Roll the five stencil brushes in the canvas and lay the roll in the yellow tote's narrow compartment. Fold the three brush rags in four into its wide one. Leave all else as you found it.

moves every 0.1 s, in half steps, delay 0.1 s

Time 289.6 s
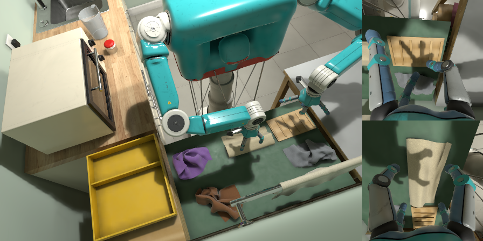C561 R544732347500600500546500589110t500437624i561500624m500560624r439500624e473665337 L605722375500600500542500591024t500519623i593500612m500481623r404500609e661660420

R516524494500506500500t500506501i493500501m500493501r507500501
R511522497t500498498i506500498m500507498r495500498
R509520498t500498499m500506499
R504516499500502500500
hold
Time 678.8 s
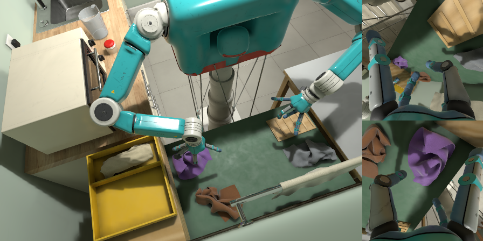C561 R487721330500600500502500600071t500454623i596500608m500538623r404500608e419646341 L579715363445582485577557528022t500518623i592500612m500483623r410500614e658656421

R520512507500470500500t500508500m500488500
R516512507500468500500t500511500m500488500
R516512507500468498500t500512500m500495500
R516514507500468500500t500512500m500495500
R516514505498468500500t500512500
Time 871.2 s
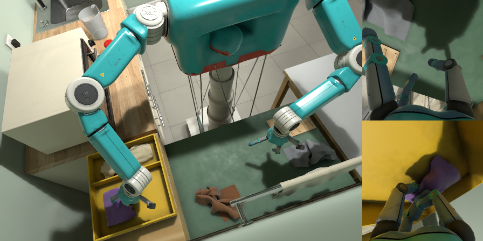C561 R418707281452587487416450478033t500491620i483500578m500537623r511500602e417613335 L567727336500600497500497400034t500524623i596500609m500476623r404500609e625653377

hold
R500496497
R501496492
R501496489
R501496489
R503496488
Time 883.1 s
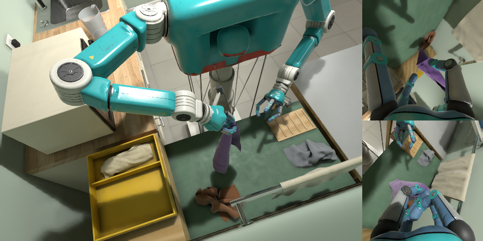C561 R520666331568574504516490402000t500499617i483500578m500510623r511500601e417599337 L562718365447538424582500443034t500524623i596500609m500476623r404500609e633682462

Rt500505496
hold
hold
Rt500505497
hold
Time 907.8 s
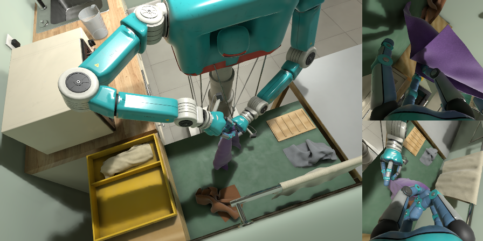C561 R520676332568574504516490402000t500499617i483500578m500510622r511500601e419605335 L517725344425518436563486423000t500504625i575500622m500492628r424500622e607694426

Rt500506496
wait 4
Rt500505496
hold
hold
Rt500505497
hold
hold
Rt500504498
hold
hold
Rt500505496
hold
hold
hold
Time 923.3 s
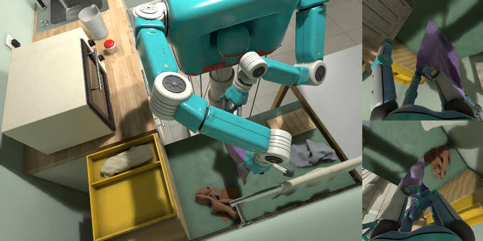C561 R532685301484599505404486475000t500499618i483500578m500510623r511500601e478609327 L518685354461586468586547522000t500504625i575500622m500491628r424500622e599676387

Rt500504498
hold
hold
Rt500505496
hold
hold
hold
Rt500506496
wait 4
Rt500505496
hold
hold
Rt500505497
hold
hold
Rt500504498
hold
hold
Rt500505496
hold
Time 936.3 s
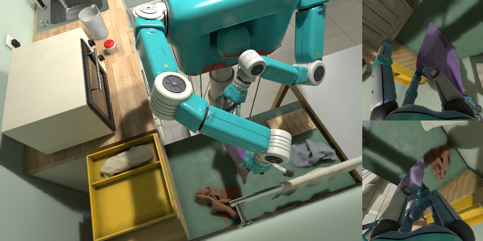C561 R532685301484599505404486475000t500499617i483500578m500510623r511500601e478609327 L518685356461586468586547522000t500503625i575500622m500491628r424500622e598676387

hold
hold
hold
Rt500506496
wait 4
Rt500505496
hold
hold
Rt500505497
hold
hold
Rt500504498
hold
hold
Rt500505496 B494500500
B480500500
B466500498
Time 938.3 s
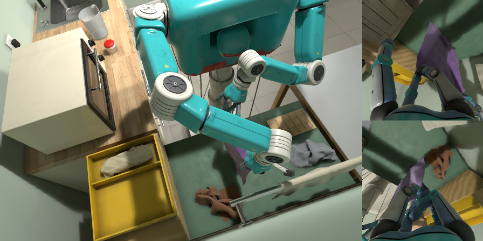C561 R533686304484599505405486474000t500499617i483500578m500510623r511500601e478609330 L518685358461587468585547524000t500503625i575500622m500491628r424500622e598676393

B456502492
Rt500506496 B454502492
B461502494
B473502495
B487502495
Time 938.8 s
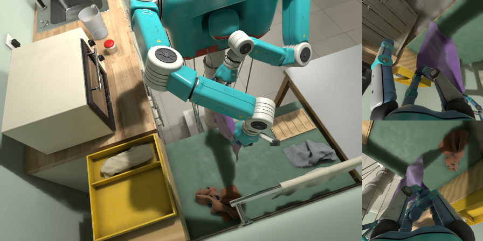C561 R526684326484599505404486474000t500499617i483500578m500510623r511500601e472609350 L511684381461586468585547523000t500503625i575500622m500491628r424500622e592676412

Rt500505496
hold
hold
hold
Rt500505497
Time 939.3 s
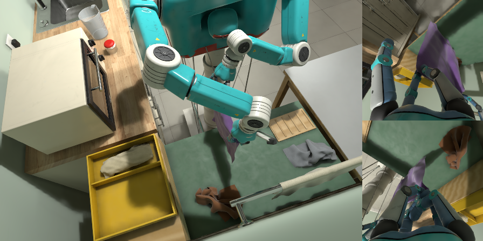C561 R525685327484599505404486475000t500499617i483500578m500510622r511500601e471609352 L511684381461586468586547522000t500503625i575500622m500491628r424500622e591676413

hold
hold
Rt500504498
hold
B500500500
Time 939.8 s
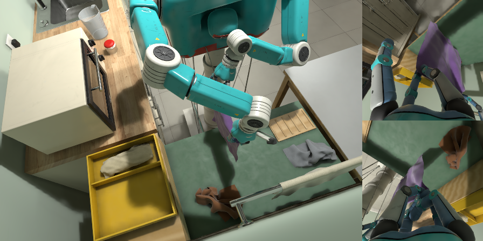C561 R525685326484599505404486475000t500499617i483500578m500510623r511500601e471609352 L511684381461586468586547522000t500503625i575500622m500491628r424500622e591676412

Rt500505496
hold
hold
hold
Rt500506496
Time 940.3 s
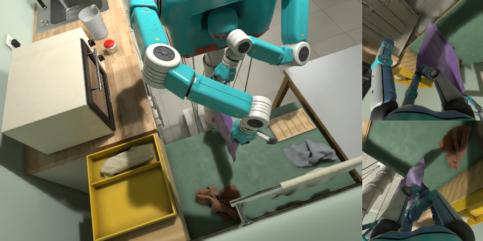C561 R525685326484599505404486475000t500499617i483500578m500510622r511500601e471609352 L511685381461586468586547522000t500503625i575500622m500491628r424500622e591676412

hold
hold
hold
hold
Rt500505496
hold
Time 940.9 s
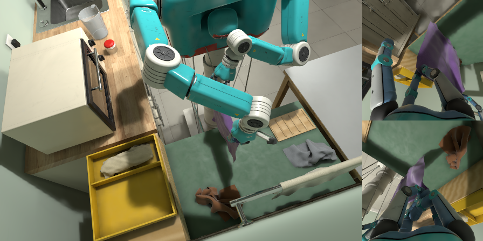C561 R525685326484599505404486475000t500499617i483500578m500510623r511500601e471609352 L511685381461586468586547522000t500503625i575500622m500491628r424500622e591676412

hold
Rt500505497
hold
hold
Rt500504498
hold
hold
Rt500505496
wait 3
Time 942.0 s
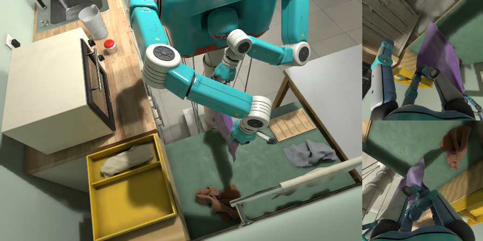C561 R525685326484599505404486475000t500499617i483500578m500510623r511500601e471609352 L511685381461586468586547522000t500503625i575500622m500491628r424500622e591676412

Rt500506496
hold
hold
hold
Rt500505496
hold
hold
hold
Rt500505497
hold
hold
Rt500504498
hold
hold
Rt500505496
hold
hold
hold
Rt500506496
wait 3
Rt500505496
Lm500538474
hold
hold
Rt500505497
hold
hold
Rt500504498
hold
hold
Rt500505496
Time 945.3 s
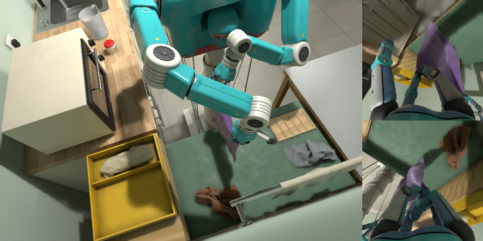C561 R525685326484599505404486475000t500499617i483500578m500510623r511500601e471609352 L511685381461586468586547522000t500503625i575500622m500491628r424500622e591676412

hold
hold
hold
Rt500506496
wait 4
Rt500505496
hold
hold
Rt500505497
hold
hold
Rt500504498
hold
hold
Rt500505496
hold
hold
hold
Rt500506496
hold
hold
hold
Rt500505496
hold
hold
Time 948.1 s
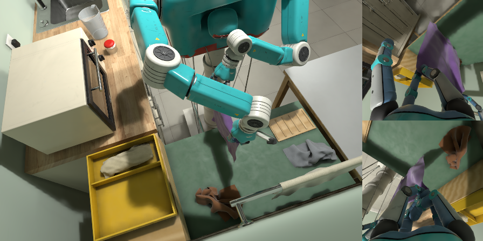C561 R525685326484599505404486475000t500499617i483500578m500510623r511500601e471609352 L511685381461586468586547522000t500503625i575500622m500491628r424500622e591676412

hold
Rt500505497
hold
hold
Rt500504498
hold
hold
Rt500505496
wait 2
R514496501498500506500 L514496501500500498500
R532496501497500512500t500506496 L530494499500500496500
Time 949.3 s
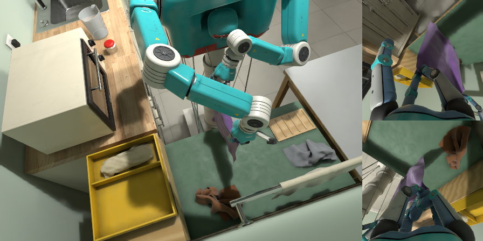C561 R526685326483598504404484475000t500499617i483500578m500510623r511500601e473609352 L512684381462587469586546522000t500503625i575500622m500491628r424500622e592676412

R540498502495500514500 L538494500502500494500
R536498500495500516500 L534494499502500492500
R526496499495498516500 L524494497502498492500
R520498501495498518500t500505496 L518496499502498492500e515484487
R512500501495500518500 L510498498500500494500e515480483
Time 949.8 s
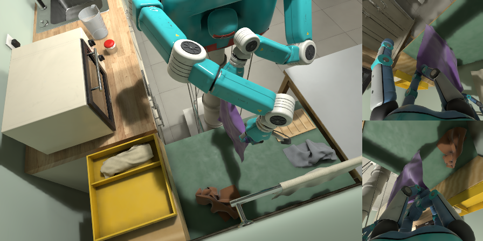C561 R535685325466594501409467475000t500499617i483500578m500510623r511500601e492615360 L520684380468590470589539524000t500503625i575500622m500491628r424500622e597674411

R504502500495500514500 L502502498500500494500e509484484
R490512498496500508500 L490514498e498492492
R478524495t500505497 L478524497
R472528495 L472526495
R470524495 L470524493
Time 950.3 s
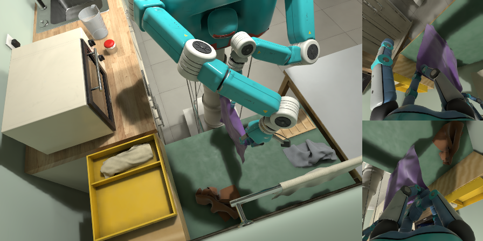C561 R531690324462592499410462476000t500499617i483500578m500510623r511500601e493618362 L517689379470591470590538524000t500503625i575500622m500491628r424500622e596672409

R468524493t500504498 L468524493
R466524493 L466524495
R466526493 L466526495
R466526493t500505496 L468528493
R468526495 L470528493
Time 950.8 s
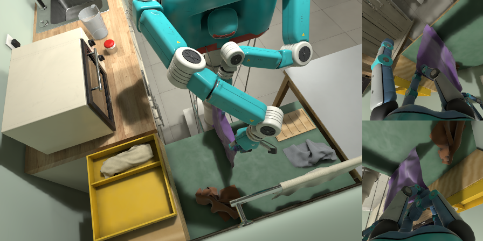C561 R522697322462592499410462476000t500499617i483500578m500510623r511500601e485621357 L508697376470591470590537524000t500503625i575500622m500491628r424500622e590673409

R472528495 L472528495
R472528493 L472530495
R474530495t500506496e488514495 L474530495
R476528495e490512498 L476528495
R478526495e490514498 L478528497
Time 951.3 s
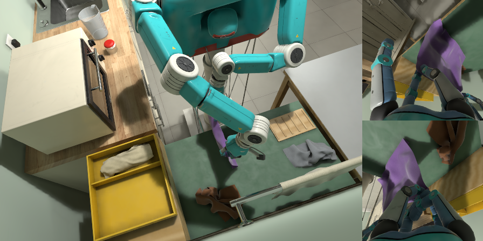C561 R515706320462592499410462476000t500499617i483500578m500510623r511500601e481624356 L500705374470591470590538524000t500503625i575500622m500491628r424500622e584675410

R478526497 L482526497
R482526497 L482524497
R484524497t500505496 L484524497
R486524497 L484524497
R486522497 L486522497
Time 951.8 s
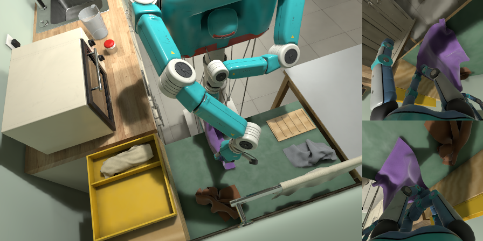C561 R510714318462592499410463476000t500499617i483500578m500510622r511500601e479629356 L495713373470591470590538524000t500503625i575500622m500491628r424500622e580675411

R486520499t500505497 L488520499
R486518499 L488520499
R488518497 L488520499
R492512500t500504498 L492512500
hold
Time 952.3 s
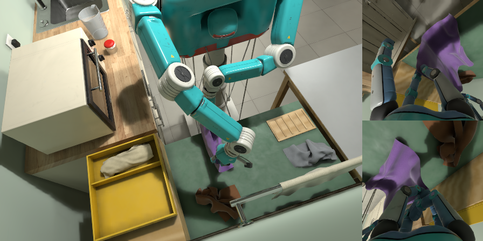C561 R507720318462592499410463476000t500499617i483500578m500510623r511500601e478633356 L492719372470591470590538524000t500503625i575500622m500491628r424500622e577676412

hold
Rt500505496
hold
hold
hold
Rt500506496
hold
hold
hold
Rt500505496
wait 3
Rt500505497
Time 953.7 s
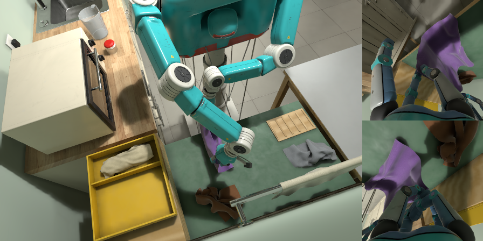C561 R507720318462592499410462476000t500499617i483500578m500510623r511500601e478633356 L492719372470591470589538524000t500503625i575500622m500491628r424500622e577676412

hold
hold
Rt500504498
hold
hold
Rt500505496
hold
hold
hold
Rt500506496
hold
hold
hold
Rt500505496
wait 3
Rt500505497
hold
hold
Rt500504498
hold
hold
Rt500505496
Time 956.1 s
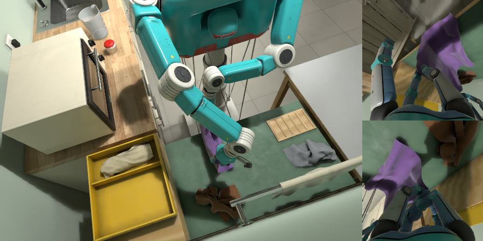C561 R507720318462592499410462476000t500499617i483500578m500510623r511500601e478633356 L492719372470591470589538524000t500503625i575500622m500491628r424500622e577676412

hold
hold
hold
Rt500506496
hold
hold
hold
Rt500505496
hold
hold
hold
Rt500505497
hold
hold
Rt500504498
hold
hold
Rt500505496
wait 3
R502496502t500506496 L502496502
R508484502 L508486504
R514472505 L514474505
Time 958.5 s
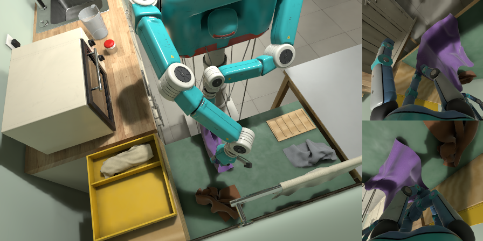C561 R507719318462592499410462476000t500499617i483500578m500510623r511500601e478633356 L493718372470591470589538524000t500503625i575500622m500491628r424500622e578676412

R518466507 L516466507
R520466507t500505496 L518464507
R522462507 L522462507
R526460509 L526460507
R528456511e520474501 L528458509
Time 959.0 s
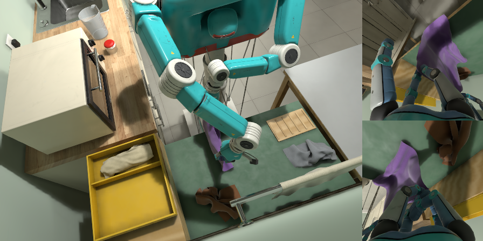C561 R514709319462592499410462476000t500499617i483500578m500510623r511500601e480627356 L499708374470591470589538524000t500503625i575500622m500491628r424500622e583675411

R532456511t500505497e522474505 L530456511
R534454511e524476507 L534454511500500504500
R538454512 L538454512498500506500
R540454512t500504498 L540456512498500504500
R540454512 L540456512500500504500
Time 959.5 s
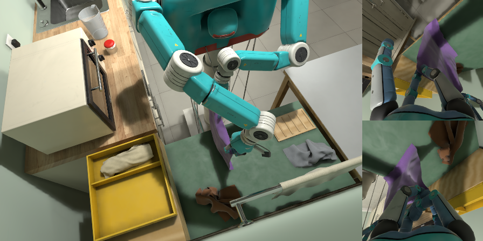C561 R524697322462592499410462476000t500499617i483500578m500510623r511500601e487620358 L509696377467589469588541523000t500503625i575500622m500491628r424500622e592674410

R538456512 L538456512500500504500
R536458512t500505496 L536458512498500504500
R532460511 L532460511498500504500
R528460511 L528462509500500504500
R526464509 L526466509500500504500
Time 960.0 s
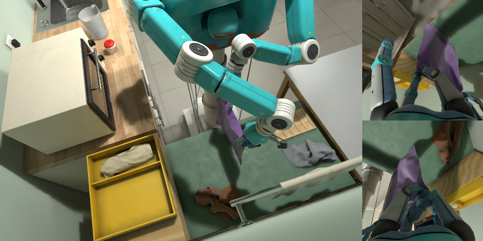C561 R532687324462592499410462476000t500499617i483500578m500510623r511500601e494617362 L518687379464588468587544523000t500503625i575500622m500491628r424500622e600673411

R526468509t500506496 L524468507
R522470507 L522470507500500502500
R518474507 L520472507500500502500
R512482505t500505496 L512482505
hold
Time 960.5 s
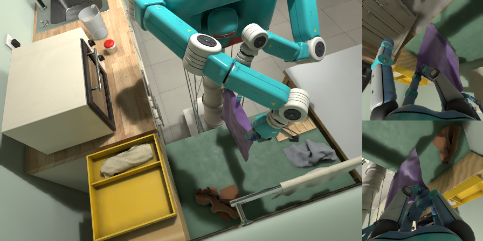C561 R539680326462592499410463476000t500499617i483500578m500510623r511500601e500616366 L524679381461587468585547523000t500503625i575500622m500491629r424500622e604672411

hold
R498498502 L498498502
hold
Rt500505497
hold
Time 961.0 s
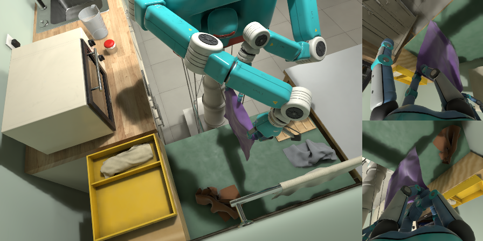C561 R539680326462592499410462476000t500499617i483500578m500510623r511500601e500616366 L524679381461587468586546523000t500503625i575500622m500491629r424500622e604672411

hold
Rt500504498
hold
hold
Rt500505496
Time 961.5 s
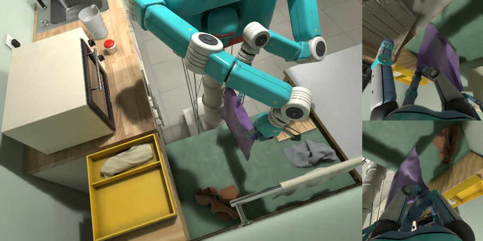C561 R539680326462592499410462476000t500499618i483500578m500510623r511500601e500616366 L524679381461587468586546523000t500503625i575500622m500491629r424500622e604672411

hold
hold
hold
Rt500506496
hold
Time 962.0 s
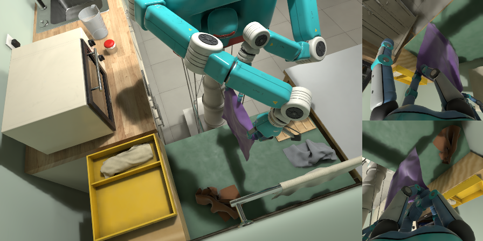C561 R539680326462592499410462476000t500499617i483500578m500510623r511500601e500616366 L524679381461587468586546523000t500503625i575500622m500491629r424500622e604672411

hold
hold
Rt500505496
hold
hold
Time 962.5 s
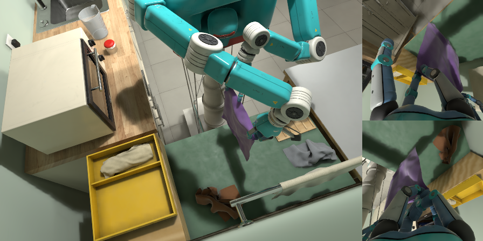C561 R539680326462592499410462476000t500499617i483500578m500510623r511500601e500616366 L524679381461587468586546523000t500503625i575500622m500491629r424500622e604672411

hold
Rt500505497
hold
hold
Rt500504498
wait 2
Rt500505496
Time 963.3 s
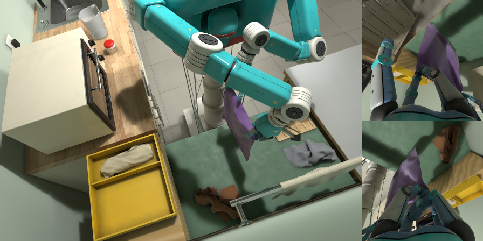C561 R539680326462592499410462476000t500499618i483500578m500510623r511500601e500616366 L524679381461587468586546523000t500503625i575500622m500491629r424500622e604672411

hold
hold
hold
Rt500506496
hold
hold
hold
Rt500505496
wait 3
Rt500505497
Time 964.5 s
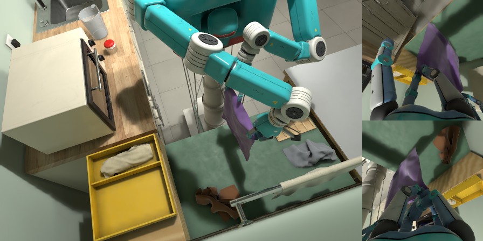C561 R539680326462592499410462476000t500499617i483500578m500510623r511500601e500616366 L524679381461587468586546523000t500503625i575500622m500491629r424500622e604672411

hold
hold
Rt500504498
hold
hold
Rt500505496
hold
hold
hold
Rt500506496
hold
hold
hold
Rt500505496
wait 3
Rt500505497
